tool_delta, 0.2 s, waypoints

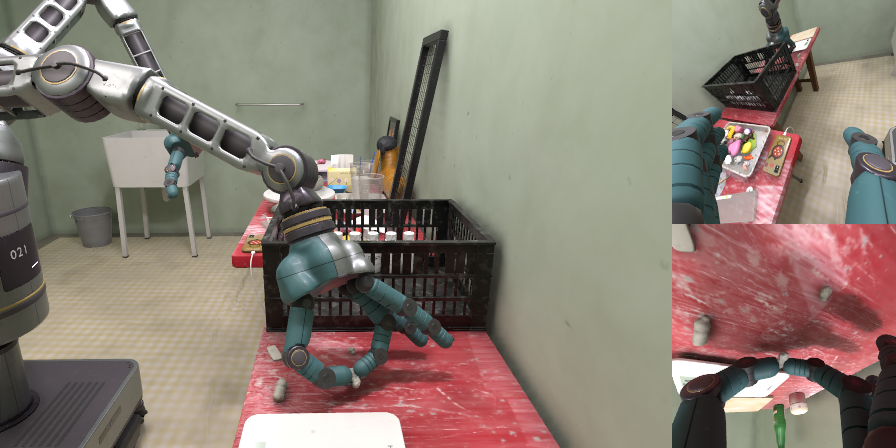R 33 442 600, 31 88 -37, 87 -11 48, 5, tips 0 -22 208, 37 153 216, 0 11 210, -37 153 215. L -377 249 1314, 53 47 -71, -84 38 -38, 202, tips 0 120 232, 37 -117 234, 0 -117 234, -37 -117 234. Camera 1192, 0 30 95, 100 0 0

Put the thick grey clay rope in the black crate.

R495501490501500500496t500502500i500502499m500498499r500502499 L500500500500500500500
